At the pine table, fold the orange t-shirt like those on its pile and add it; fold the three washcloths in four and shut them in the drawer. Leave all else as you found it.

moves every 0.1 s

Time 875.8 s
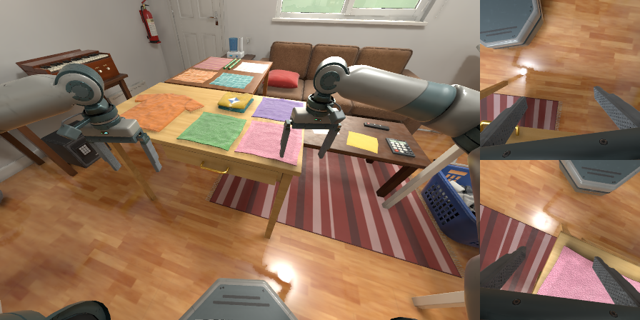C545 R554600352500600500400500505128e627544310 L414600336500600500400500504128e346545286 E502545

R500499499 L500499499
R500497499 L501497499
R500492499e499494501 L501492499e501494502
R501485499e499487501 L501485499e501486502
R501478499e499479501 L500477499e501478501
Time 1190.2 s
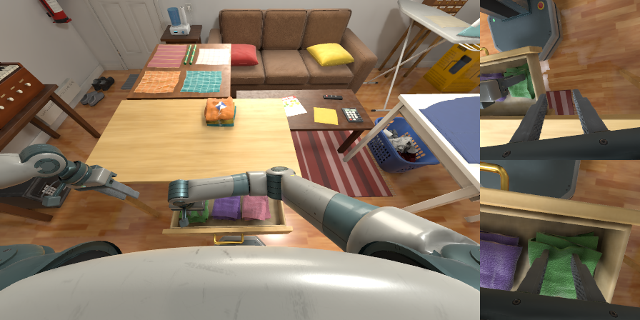C557 R446693296496600500400496500042e533625304 L393650301526597500403526501050e332548238 E500557

R501501500500500500505
hold
R501500499500500500504
hold
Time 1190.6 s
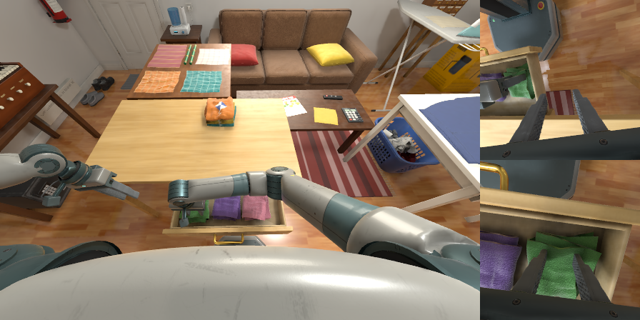C557 R446693296496600500400496500050e534625304 L393650301526597500403526501050e332548238 E500557

R501500499500500500504
hold
hold
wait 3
R501496500
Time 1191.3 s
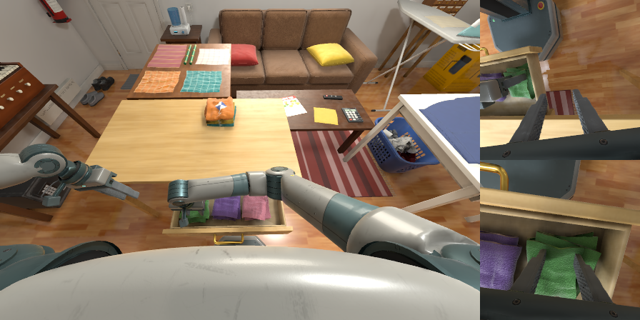C557 R446693296496600500400496500053e533625304 L393650301526597500403526501050e332548238 E500557

R502490500500499500500e499494506
R502482500
R502476499500498500500
R502472499500497500500
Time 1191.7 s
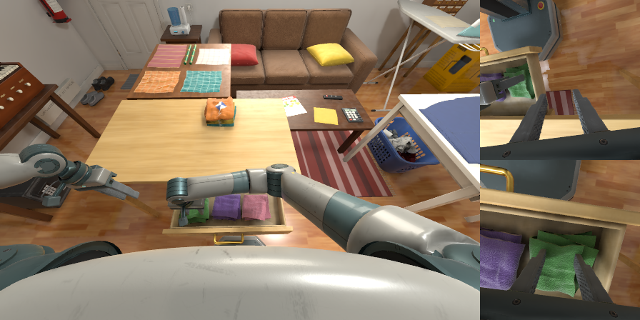C557 R447688296497600500400496499054e533623306 L393650301526597500403526501050e332548238 E500557

R502471499500495500500
R503472499500494500500
R505474498500493500497
R508476496501490501500
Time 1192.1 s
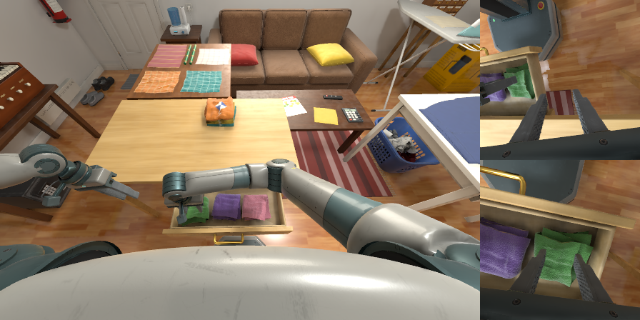C557 R447679296496600500400496493051e533620309 L393650301526597500403526501050e332548238 E500557

R511477495501488501496
R513478494501486501500e507487514
R515479494500485500500
R516482493500484500500
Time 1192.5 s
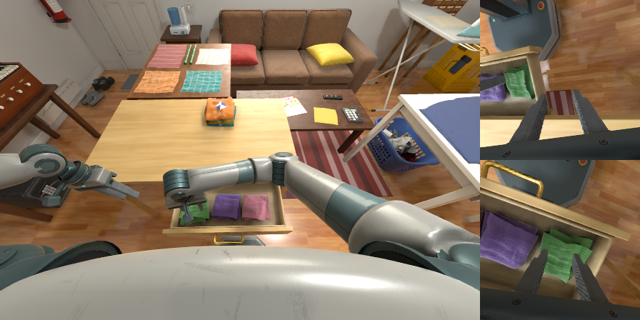C557 R451671294495600500403495477047e536616314 L393650301526597500403526501050e332548238 E500557

R516486492500484500496
R516490491501483500500
R516493490501484500500
R517495490501483500500
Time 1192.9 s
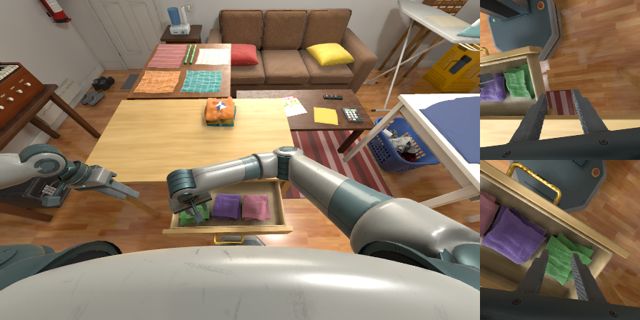C557 R456667292495600500409495458043e540613317 L393649301526597500403526501050e332548238 E500557

R517496489501483500496
R518496487501483500500
R518496486500483500500
R519496485500482499500
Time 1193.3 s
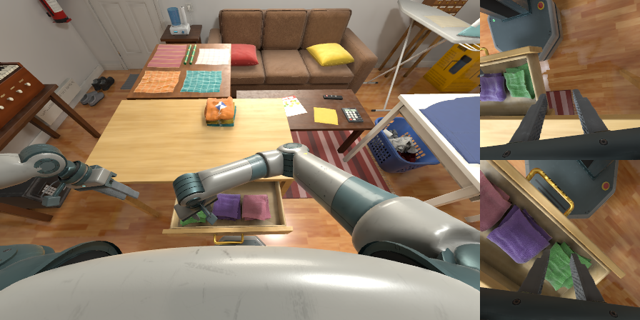C557 R462666288494600500420496441039e543611319 L393649301526597500403526501050e332548238 E500557

R519497485501482499497
R518497484501482500500
R518498484501482500500
R518498484500482500500
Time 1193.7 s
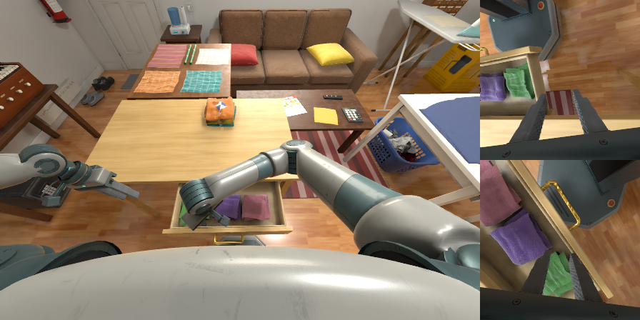C557 R468665283494600500434497425036e546609321 L393649301526597500403526501050e332548238 E500557

R518499484500483500500
R517500484501483499500
R517500483501482499497e500492505
R517500483502482498500
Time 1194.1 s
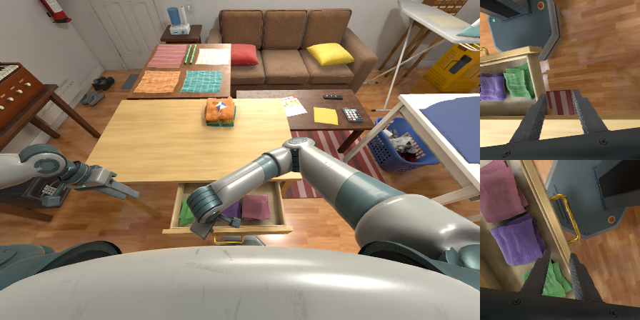C557 R474665277495600500452498413036e548608322 L393649301526597500403526501050e332548238 E500557

R518501482501481498500
R517502482501481497500
R517503482501482497500
R516504483502483497500
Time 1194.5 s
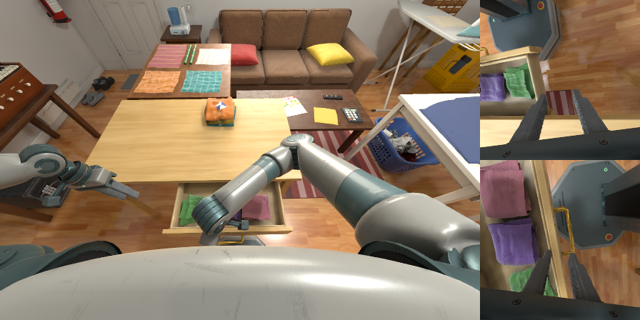C557 R479666271497600501472500404033e547606323 L393650301526597500403526501050e332548238 E500557

R515504484502484497500
R513505486502486498500
R510506488501488498500
R508509490501490499500
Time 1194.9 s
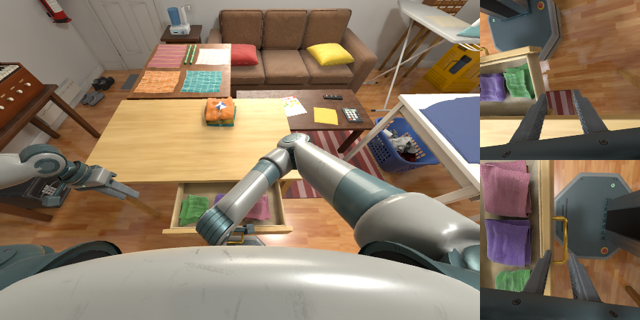C557 R484668267500600503489503401033e544605323 L393650301526597500403526501050e332548238 E500557

R506512492501492499500
R505517493501493500500
R504520494501494500500
R504519495501496500500
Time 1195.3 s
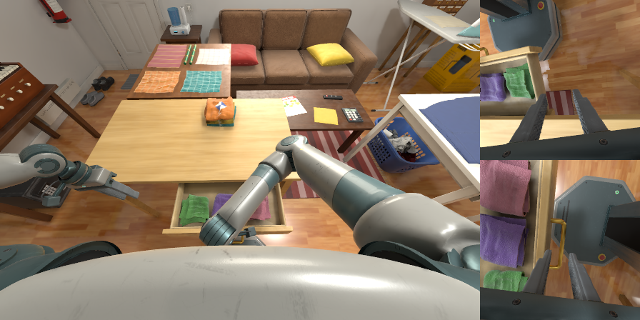C557 R485673264500600504499504400033e544607322 L393650301526597500403526501050e332548238 E500557

R503515497501497500500
hold
R501503499
hold
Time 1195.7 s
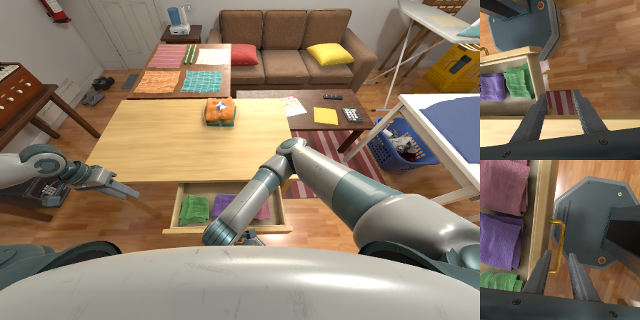C557 R486677264500600505501505400033e544609321 L393650301526597500403526501050e332548238 E500557

hold
R501504499
R501508500
R501513500
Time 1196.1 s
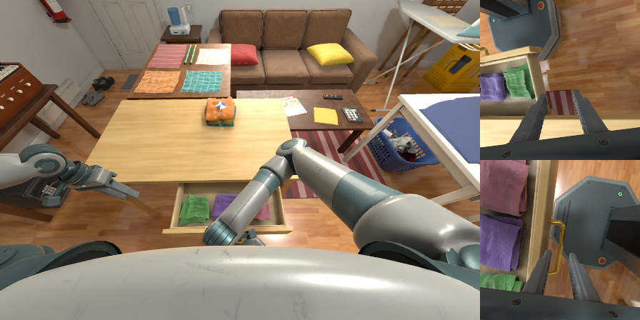C557 R486679264500600505501505400033e545609321 L393650301526597500403526501050e332548238 E500557

R501516501
R500518501
R500519501
R501520501e503504497
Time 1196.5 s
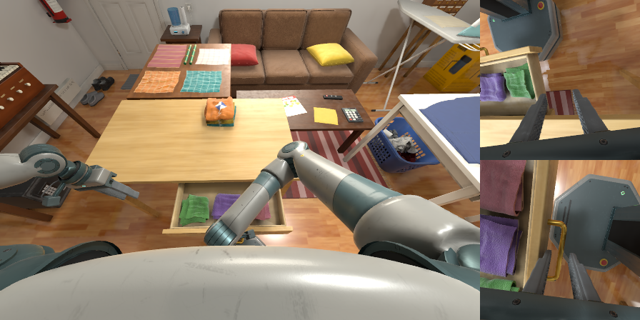C557 R486684264500600505501505400033e546612319 L393650301526597500403526501050e332548238 E500557

R501519501
R501516501
R501513501
R501508501
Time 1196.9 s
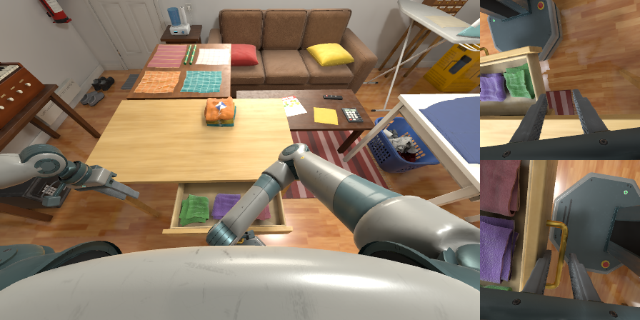C557 R486691265500600505501505400033e547613318 L393650301526597500403526501050e332548238 E500557

hold
hold
R501500499500500500467
hold
